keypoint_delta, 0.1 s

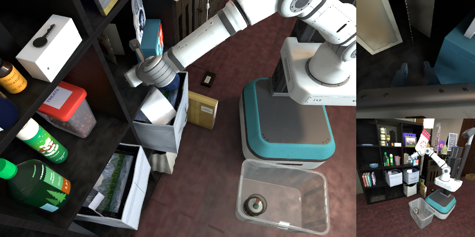R -195 669 574, -54 63 55, 72 2 69, 35. Camera 1438, -4 87 49, 100 5 0

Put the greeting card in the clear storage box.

R498497498498500496504500503
